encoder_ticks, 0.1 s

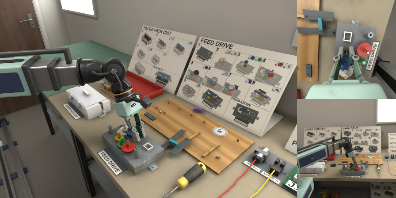R joints 36 90 43 45 -14 -76 -134, 509 -395 64, 6 -34 -94, -98 -18 0, 13. Torso joints 634. Base. Camera 203 -847 512, 54 68 -50, 77 -63 -4
2453,3076,43,45,1885,1181,521,13,634,0,0,2048

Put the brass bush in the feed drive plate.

2453,3075,43,45,1885,1181,521,28,634,0,0,2048
